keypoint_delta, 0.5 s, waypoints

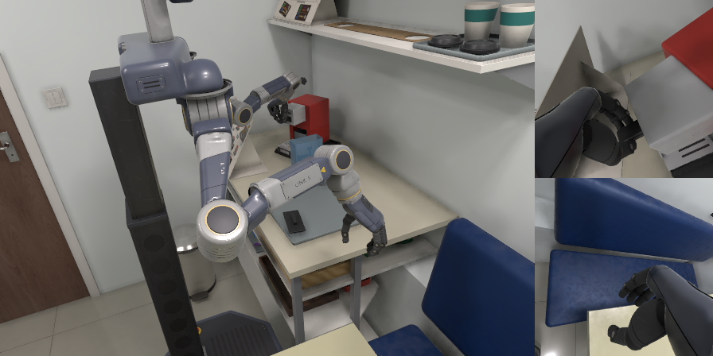R 170 611 745, -25 97 3, 94 25 -25, 44, tips 15 17 124, 21 76 126, 4 77 125, -12 77 122, -27 79 109. L 9 628 1700, 7 100 4, 67 -1 -74, 18, tips 15 -29 125, 24 -62 126, 6 -62 125, -10 -43 56, -22 -42 51. Base. Camera 827, -4 48 88, 100 9 0

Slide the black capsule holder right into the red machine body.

R499500499497500502506502500t500500500i500501500m500501501r500500500l500500500 L501500504492500511512500489t504470489i497517494m499512494r500500500l500500500 B500500500
